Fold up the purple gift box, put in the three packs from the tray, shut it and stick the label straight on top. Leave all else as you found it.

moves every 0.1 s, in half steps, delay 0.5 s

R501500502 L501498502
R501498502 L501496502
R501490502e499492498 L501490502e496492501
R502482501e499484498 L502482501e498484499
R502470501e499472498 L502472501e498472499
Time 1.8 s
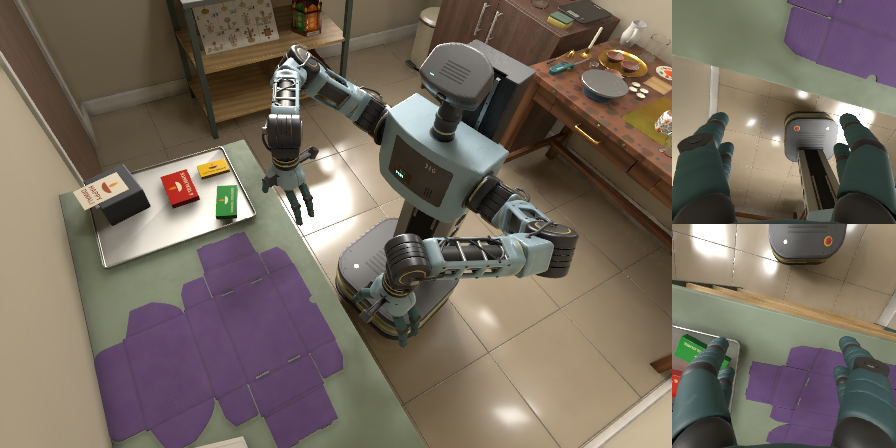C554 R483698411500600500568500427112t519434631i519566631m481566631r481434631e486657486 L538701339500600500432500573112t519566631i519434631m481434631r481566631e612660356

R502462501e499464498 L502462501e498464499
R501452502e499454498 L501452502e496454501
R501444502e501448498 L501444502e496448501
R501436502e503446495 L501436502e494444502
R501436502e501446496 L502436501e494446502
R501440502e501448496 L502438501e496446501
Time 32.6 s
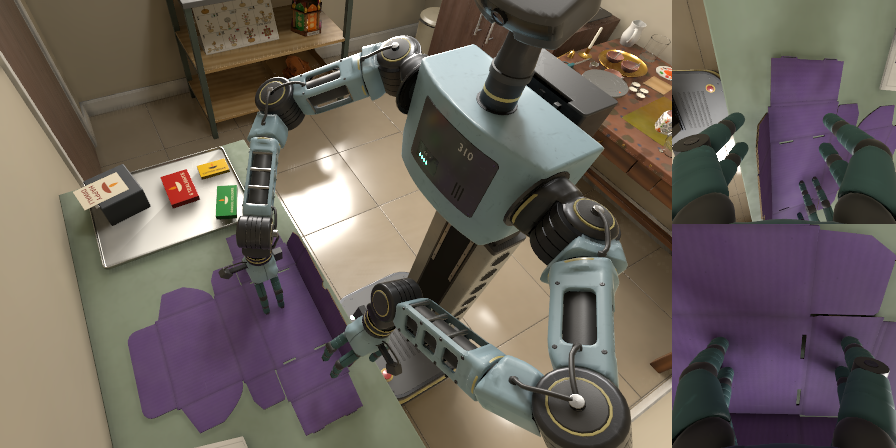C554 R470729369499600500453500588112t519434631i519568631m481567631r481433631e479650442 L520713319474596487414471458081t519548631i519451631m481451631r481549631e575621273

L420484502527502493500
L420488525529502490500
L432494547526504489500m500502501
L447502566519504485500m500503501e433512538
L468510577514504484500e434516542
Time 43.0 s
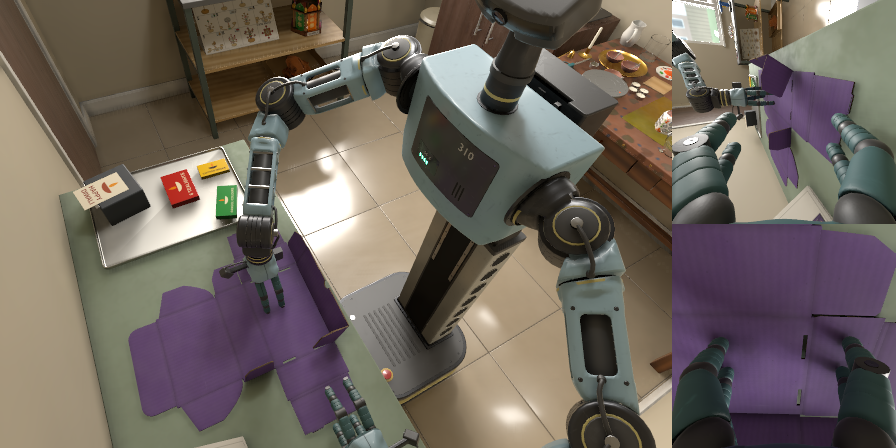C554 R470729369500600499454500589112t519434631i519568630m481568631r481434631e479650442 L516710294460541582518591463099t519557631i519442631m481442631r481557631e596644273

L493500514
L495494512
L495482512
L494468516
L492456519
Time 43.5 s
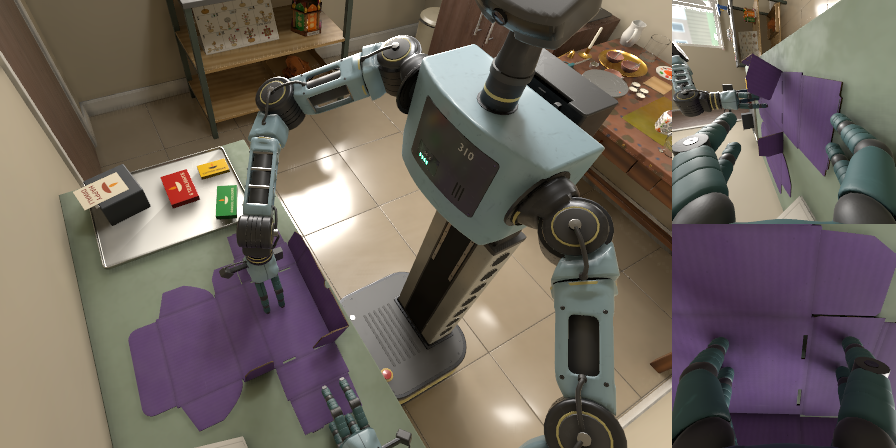C554 R470729369500600499454500589112t519434631i519568630m481568631r481434631e479650442 L514717296461541583517591463098t519556631i519442631m481442631r481557631e592648274

L488448526t500495501
L481444538t500493502
L474446552t500490503e504478493
L473452557t500488504
L487458528t500485504
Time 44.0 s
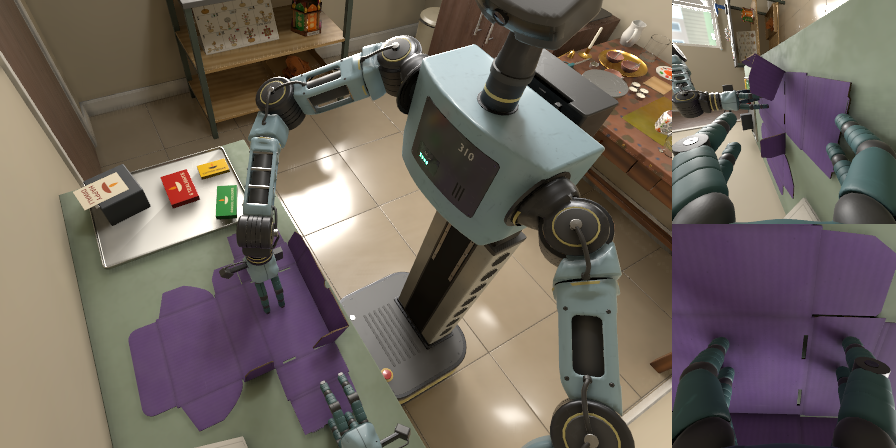C554 R470729369500600499454501589112t519435631i519569630m481568630r481434631e479650442 L514714298462542582518591462103t519562630i519442631m481442631r481557631e593646274

L504470491t499484504
L521504453
L532538434t500502500
L529570445t500506499
L518580466498500499500t500506499
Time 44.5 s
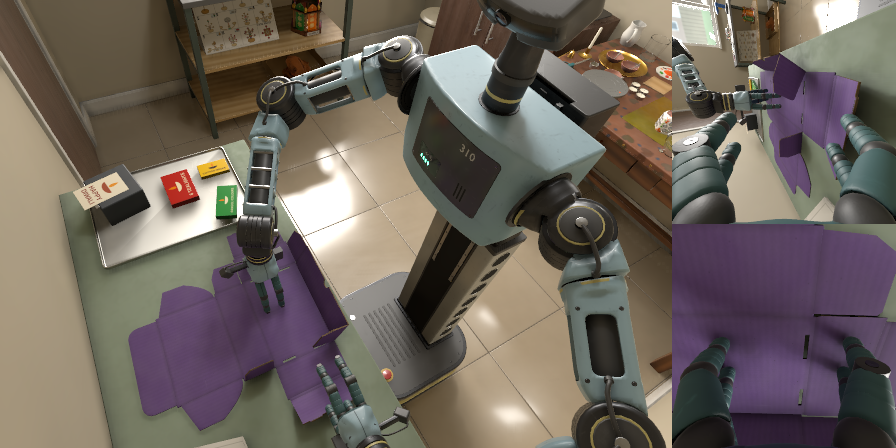C554 R470729369500600499454501589112t519435632i519569630m481569630r481435632e479650442 L511703303462544581519590460107t519565628i519442631m481442631r481557631e596640271

L504568493493500498500
L496546509491500496500
L495524512
L496508507495500497500
hold
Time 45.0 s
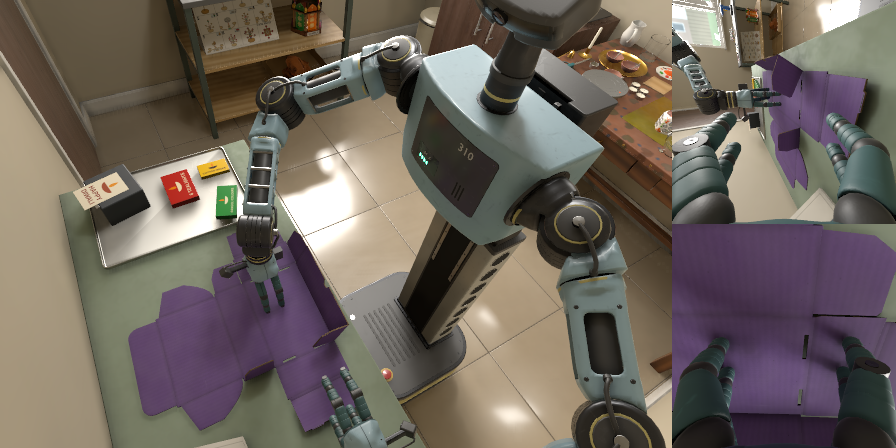C554 R470729370500600499454501589112t519435631i519569630m481569630r481434631e479650442 L514704297462541583517591463093t518552632i519442631m481442631r481557631e596642272

hold
L501500502
L498502507
L489506528495498497500
L477510554488498495500
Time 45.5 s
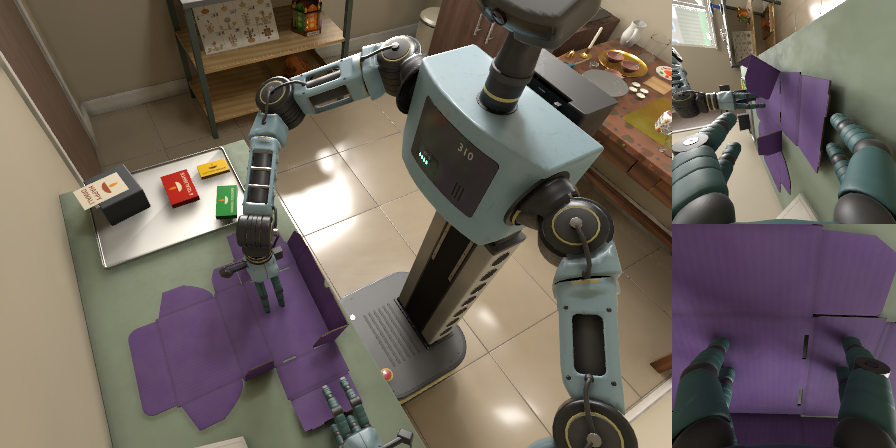C554 R470729370500600499453501589112t519435631i519569630m481569630r481434631e479650442 L515715295462545581519589459098t518557631i519442631m481442631r481557631e593646273

L467508573486498493500
L462504582488500495500
L460500583
L461498580
L465484571
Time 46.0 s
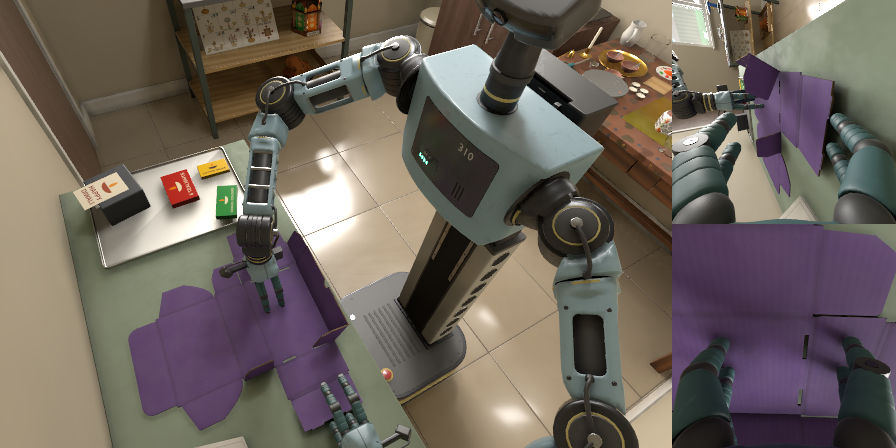C554 R470729369500600499454501589112t519435631i519569630m481569630r481434631e479650442 L514716298463547580520588458098t518557631i519442631m481442631r481557631e593645273

L469466564e477484498
L472448559e484474494
L472440557
L469446562r500499500
L468458566
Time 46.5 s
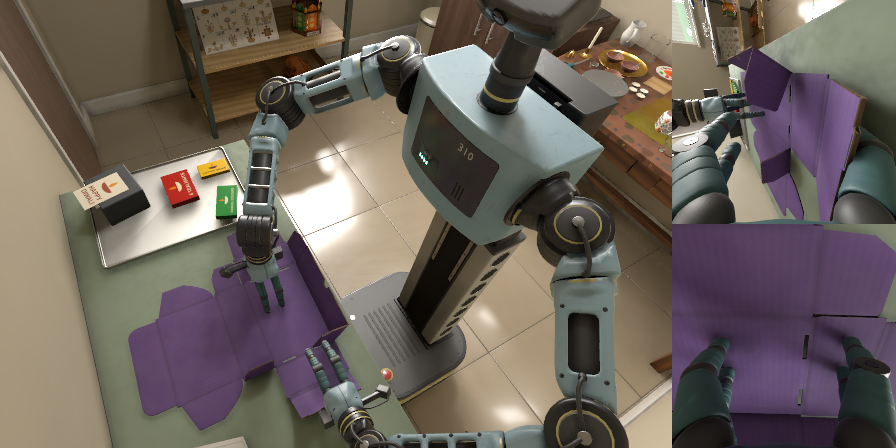C554 R470729369500600499453501589112t519435631i519569630m481569630r481434631e479650442 L506717315464553577523585452098t518557631i519442631m481442631r481557631e590645273

L476476550r500498501
L488482524r500497501
L503464495
L512436476500500500500
L517412469498500499500t501498500r500497501
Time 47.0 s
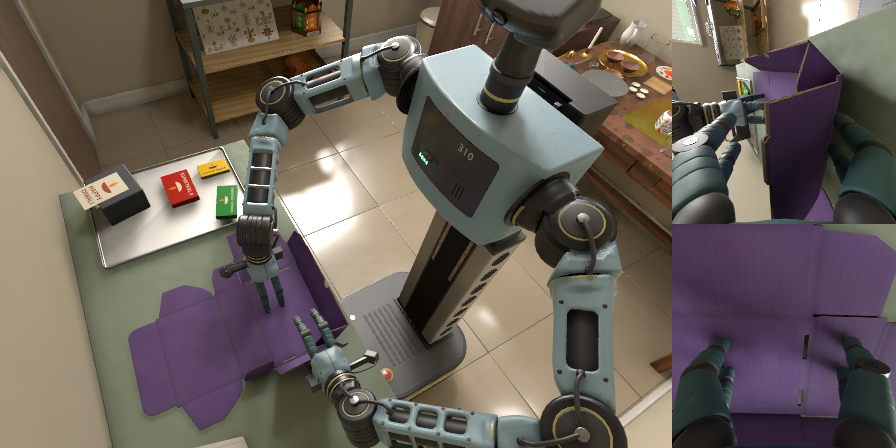C554 R470729369500600499453501589112t519435631i519569630m481569630r481434631e479650442 L500706328464553576523585452100t518559631i519442631m481442631r481559631e586641273

L514404474493500496500t500499500i500506500m500506500r500498500
L508404483488500493500i500512500m500512500r500499500
L503412495483500492500t500501500i500512500m500512500r500501500
L500438500i500511500m500512500r500501500
Li500511500m500512500
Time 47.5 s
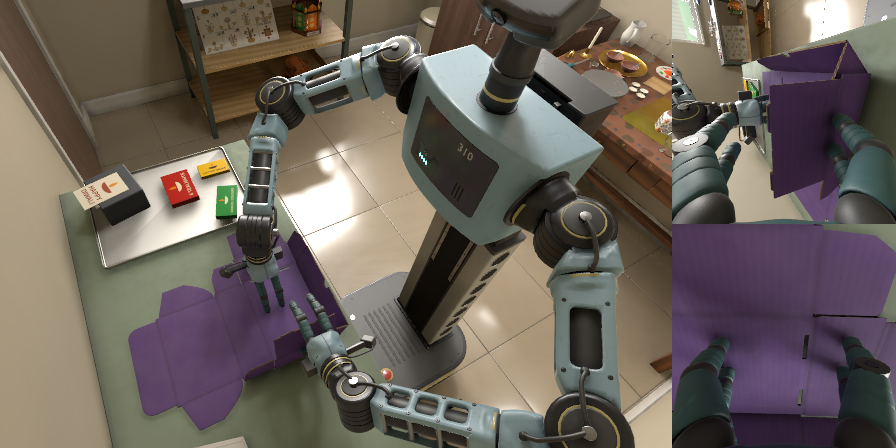C554 R470729369500600499453501589112t519435631i519569630m481569630r481434631e479650442 L499698330464554576523584452099t518558631i519442631m481442631r481558631e585637272

Li500512500m500512500
Li500512500m500512500
Li500512500m500512500
Li500512500m500512500
Lt500494501i500506499m500506499r500492501
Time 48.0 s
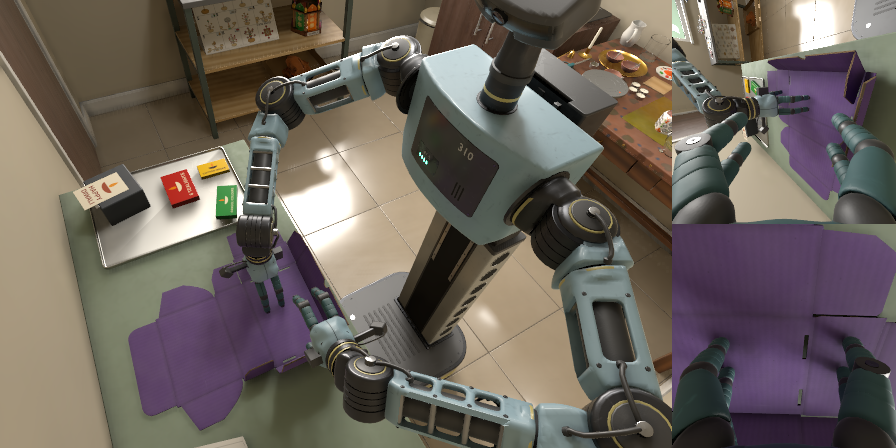C554 R470729370500600499453501589112t519435631i519569630m481569630r481434631e479650442 L500680327466562571527579444086t519558631i519456631m481456631r481558631e590626270

Lt500483502i500517495m500517495r500476502
Lt500490500i500504500m500503500r500491500
L499500498t500492499r500492499
Lt500493499m500496502r500494498
Lt500490499r500491499
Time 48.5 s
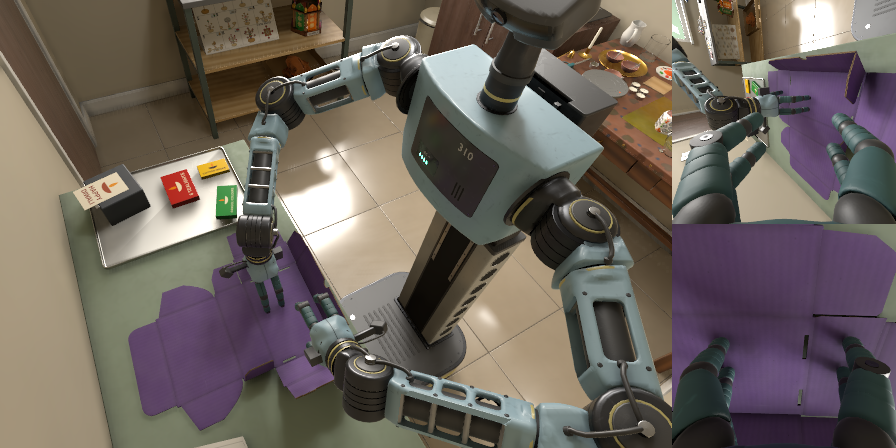C554 R470729369500600499453501589112t519435631i519569630m481569630r481434631e479650442 L500680327466562571526579444071t519558631i519471631m481472631r481558631e590626270

Lt500489499r500489499
Lt500488500r500488500
Lt500488500r500488500
Lt500496499i500507498m500507498r500494499
Lt500488497i500519493m500519493r500481495
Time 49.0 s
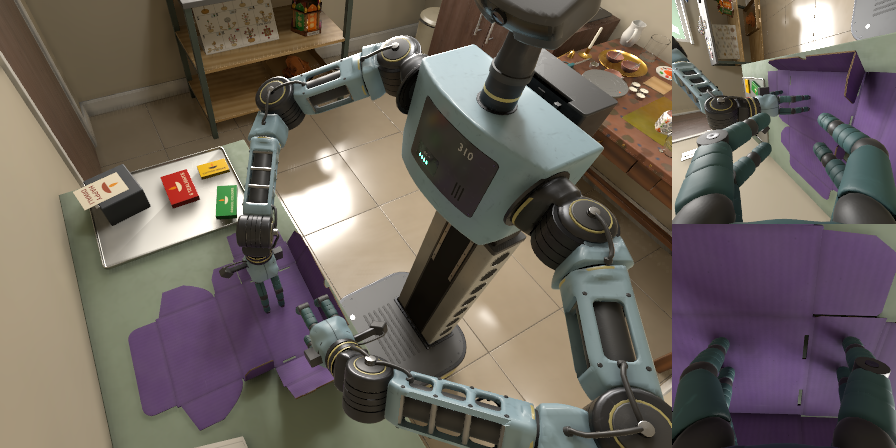C554 R470729369500600499453501589112t519435631i519569630m481569630r481434631e479650442 L500680327466561571526579444047t519541631i519478631m481478631r481541631e590626270

R503510503 L497502505498500499500t500496500i500499500m500499500r500496500
R503486503 L492510519488500493500t500493499i500506498m500506498r500490498
R503458503500502500500t500502501i500493502m500494502r500505501 L486520533476500488500t500502501i500489503m500489503r500504502
R498434509495524503500t500510503i500482505m500483505r500517504 L483526544467500484500t500502501
R495420520491550504500t500519504i500470505m500470505r500531504 L482526548462500483500i500492502
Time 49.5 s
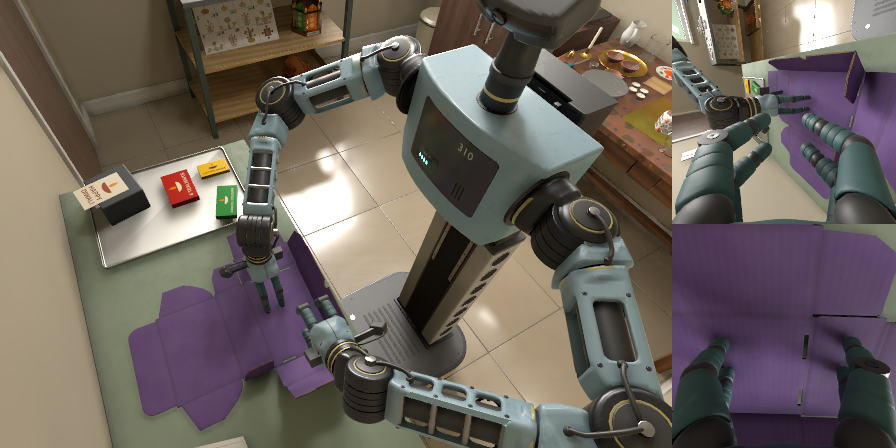C554 R470729369500600499453501589112t519435631i519569630m481569630r481434631e479650442 L500680327466561571526579444029t519526630i519481630m481481630r481526631e590626270

R494422533486568504500t500525503i500461503m500461503r500539501 L482528550462500483500
R494428541486574504500t500501497i500502496m500502496r500497496 L482528550462500483500
R497442552485576504500t500497496i500509495m500509495r500490496 L481532546462500483500
R502456564486576504500t500492497i500519496m500518496r500490496 L481534544462500483500
R509472572486576504500t500504500i500494500m500493500r500515497 L482536540462500483500
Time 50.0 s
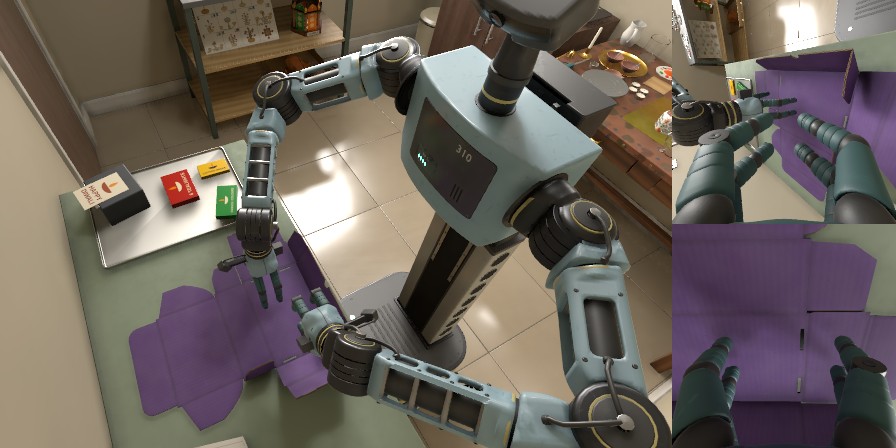C554 R470722370499600498460501592101t518441633i519558634m481558634r481444634e478648444 L497684331471573562532568434026t519522631i519480630m481480630r481521631e584623271

R516484576486576504500t500501500i500500499m500500499r500498499 L483538539462500483500e405468570
R527492578485576504500t500506500i500492500m500492500r500506500 L486542535462498483500
R536498573485576504500t500515499i500479498m500479498r500515499 L488546532462498483500
R546502566486574504500t500500499i500500499m500499499r500498500 L489548528464500482500
R540504543490554503500t500494499i500508498m500508498r500488499 L494536518474500488500
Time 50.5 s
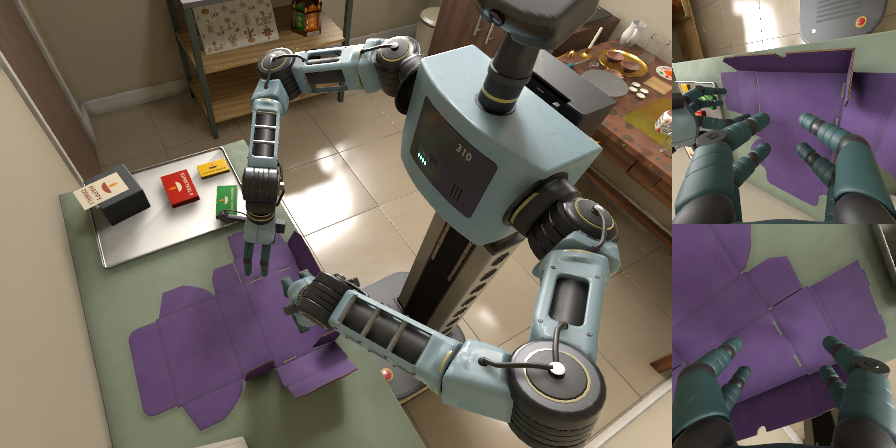C554 R469708380492599489514512598085t518449632i519550632m481550632r481455632e479644460 L493691341482590539539543418029t519523631i519478631m481477631r481522631e565614278

Rm500514499 L498518509486500493500
Ri500508499 L502506501
Rt500499500
hold
hold
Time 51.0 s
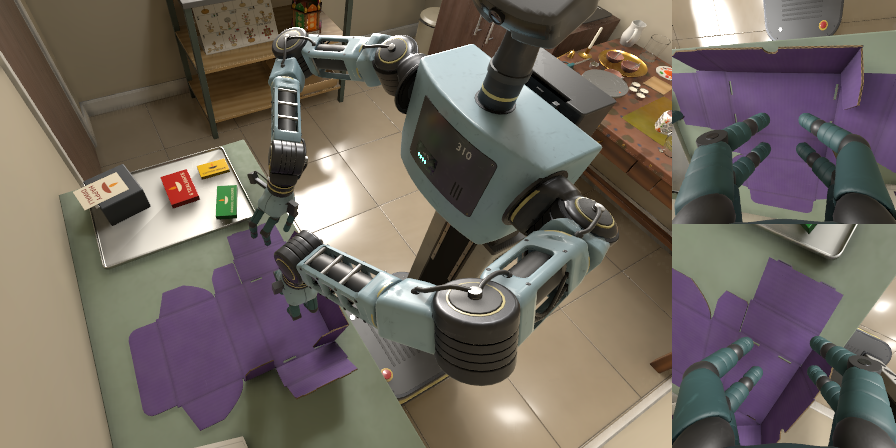C554 R475707396481597485563523574064t518458632i519538632m481537632r481465632e486641478 L490701347495599513543514411029t519523631i519478631m481477631r481522631e546610294

R533504524492536502500 L497526513491500496500
R561508542486566504500 L493550522481500492500
R558508541486564504500 L496550524482500494500
R533504522
hold
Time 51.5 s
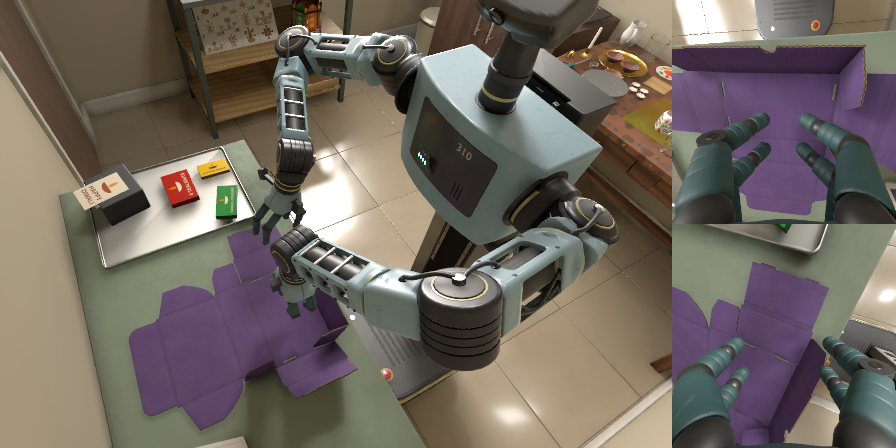C554 R477707397480597486569524569081t518451631i519548631m481548631r481452631e488641480 L490702348496600509543510410029t519523631i519478631m481477631r481522631e542610299

R506500498502502499500
R503500497
hold
hold
hold
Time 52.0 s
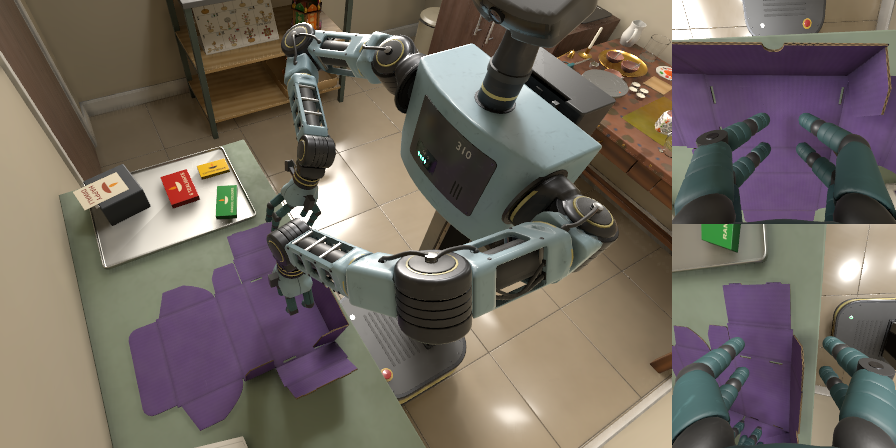C554 R485708403473595486586530541081t518451631i519548631m481548631r481452631e491642485 L489710352500600500543500410029t519523631i519478631m481477631r481522631e537614307

hold
L503498497
hold
hold
L504500499
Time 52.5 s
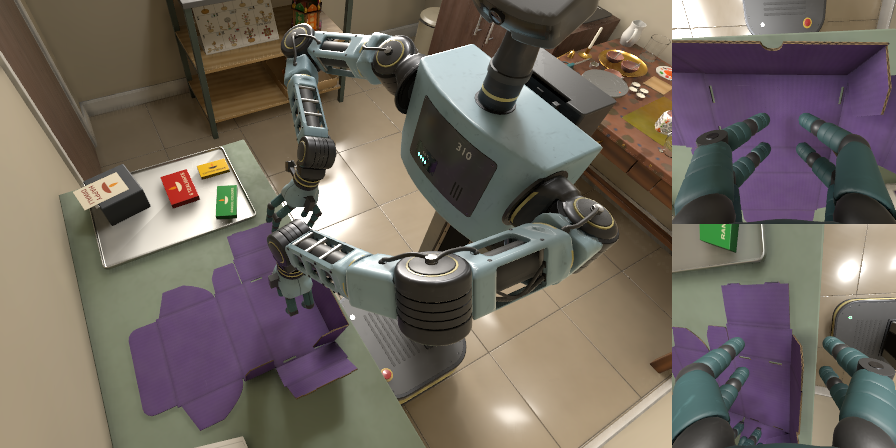C554 R485709403474596487586529541081t518451631i519548631m481548631r481452631e491642484 L489710351499600500543500410029t519523631i519478631m481477631r481522631e537614307

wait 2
L504528499
L502558499499500498500
L501580498
L501582498
L501568498
L504552499
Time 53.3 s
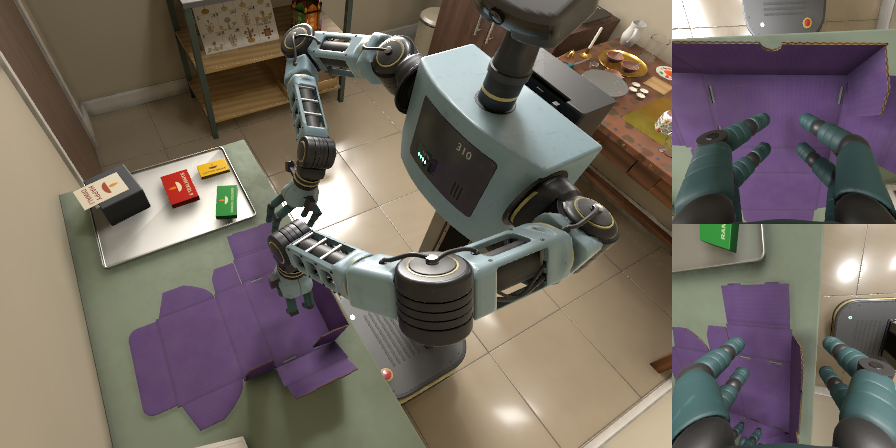C554 R485709403474596487586529541081t518451631i519548631m481548631r481452631e491642484 L489710351499600500543500410029t519523631i519478631m481477631r481522631e537614306

L502538499
L504532501
L502522499
hold
Lm500499501
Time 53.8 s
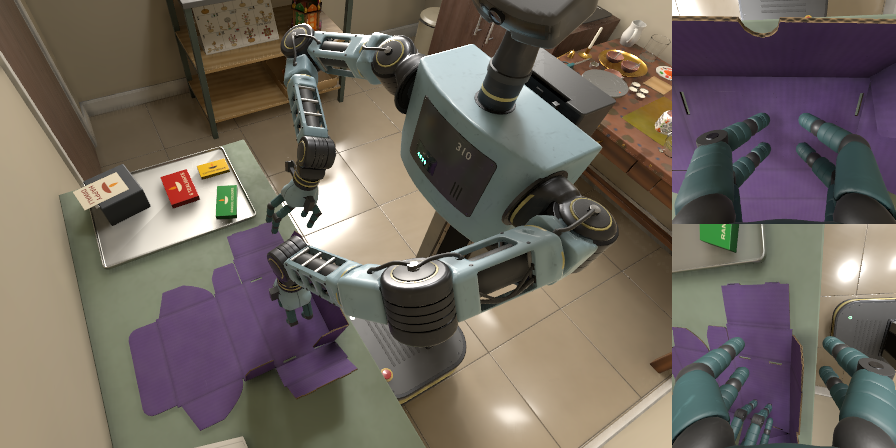C554 R485709403474596487586529541081t518451631i519548631m481548631r481452631e491642484 L489724351501600500543499410029t519523631i519478631m481477631r481522631e535624310

Lt500499501i500499501
Lr500500501
R497504497 Li500498502
R483534490 Lm500499502
R467568484
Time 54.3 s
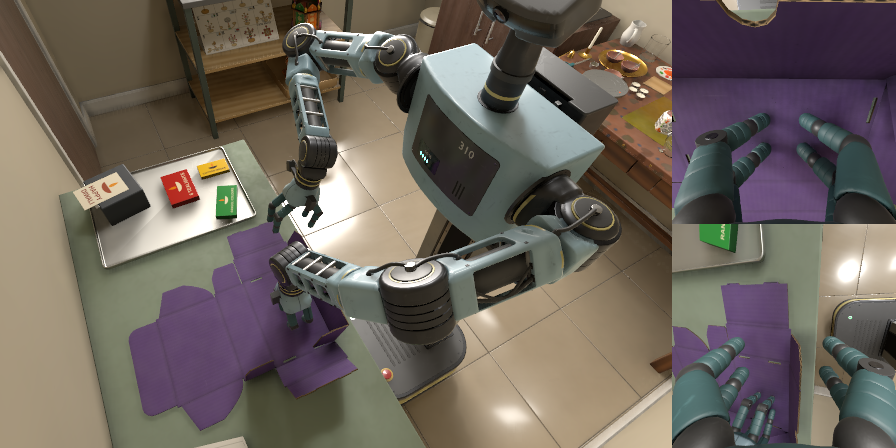C554 R485708403473596487586529541081t518451631i519548631m481548631r481452631e491642484 L489728351500600499543499410029t519523631i519478630m481478630r481523631e534627311

R455590479 Lm500498502
R453588479
R444550477496500499500
R435510474492500494500 Lt499498501i500497502
R434484459490500486500
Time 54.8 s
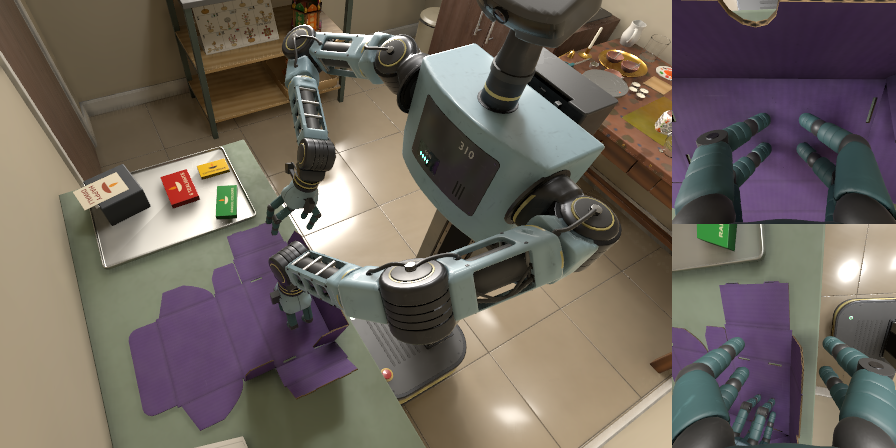C554 R485710403474596487586529541081t518451631i519548631m481548631r481452631e491643484 L489728351500600499543499410028t519523631i519478631m481478631r481523631e534627311

R440480443490498478500e474492465 Lm500497501
R460484426489498472500 Li500496501
R478490417490496471500
R505498416497498472500m500498500 Lt500498500m500497501
R525506421502496477500m500497500 Li500496501m500497501
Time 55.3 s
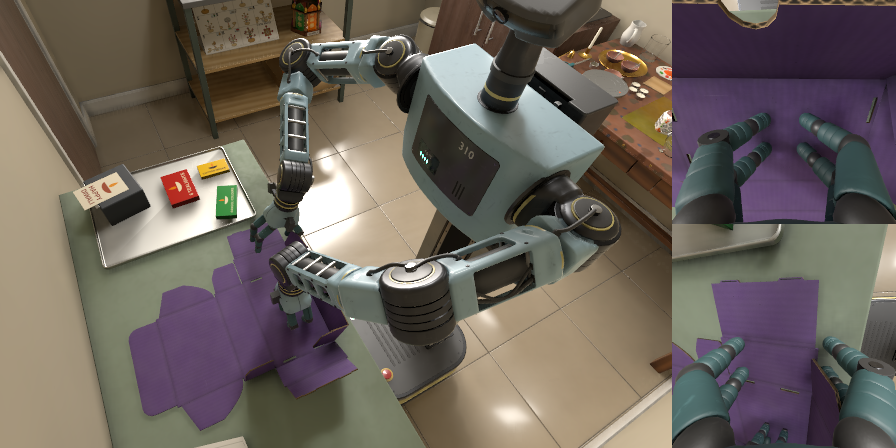C554 R472723398476596485587528541081t518451631i519548631m481549631r481452631e489648479 L489728351500600500543500410028t519523631i519478631m481478631r481523631e534627311

R544514433507496480500
R557522448508496483500
R557522466505498488500 Li500496501m500497501
R549520483 Lt499498500
R535514493 Li500496501m500497501
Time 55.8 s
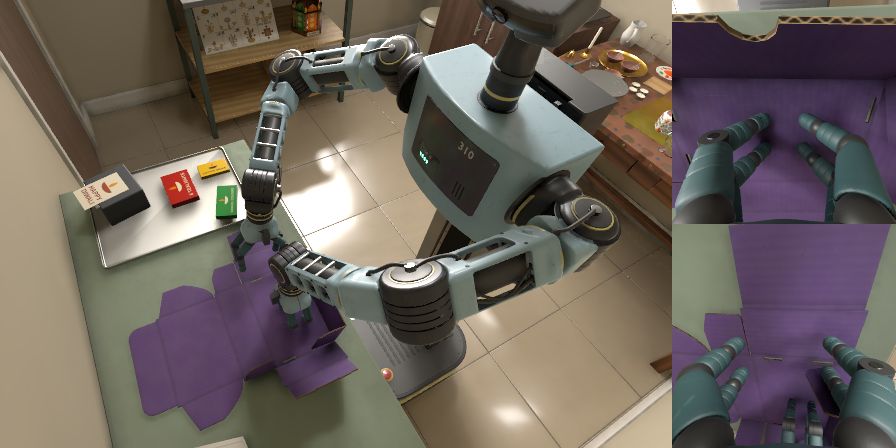C554 R467721384494598479590514541081t518451631i519548631m481550631r481452631e484650468 L489728351501600500543499410028t519523632i519478631m481478631r481522631e534627311

R522510498m500501500
Rm500502500
hold
Rm500503500
R496500501m500504500 Lr500502501
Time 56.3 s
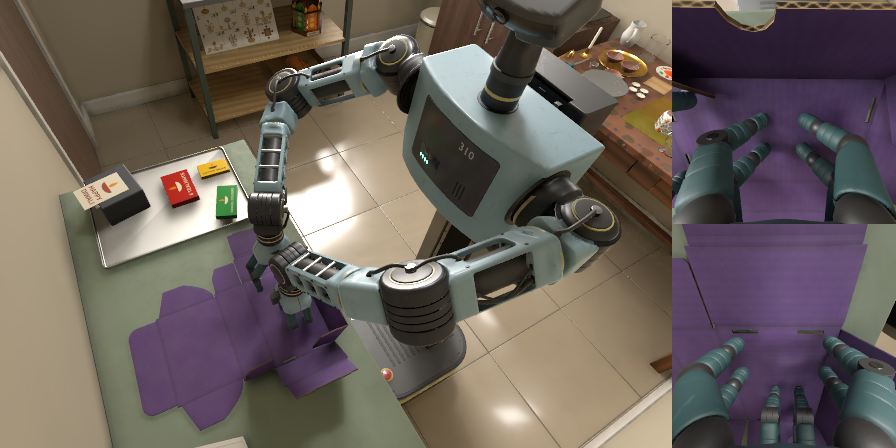C554 R477725373506598484590502544081t518451631i519548631m481547631r481452631e483655456 L489728351500600500543500410028t519522631i519478631m481477631r481522631e534627311

R470490506499502502500
R442478515498502507500m500505500 Lt499499500
R425472536495502512500
R429468552492502517500 Lm500497502
R450442552493502514500m500500499
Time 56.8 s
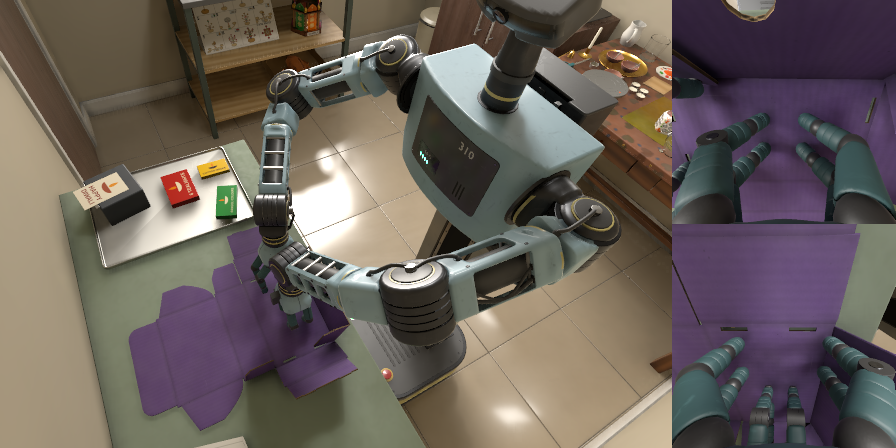C554 R480726373506598483590502544081t518451631i519548631m481546631r481452631e483655456 L489728351500600500543500410028t519522631i519478631m481477631r481522631e534627311

R469412541496504507500t500506500i500494500m500495500r500507500 Lt500499500
R480402526498516492500t500512500i500489500m500488500r500511500 Lt500499500i500495502r500502501
R482416519498530478500t500506500i500495500m500494500r500501500e495462522
R476442512497544466500t500506500i500490500m500489500r500511500
R467462509496554460500i500496500m500496500r500505500
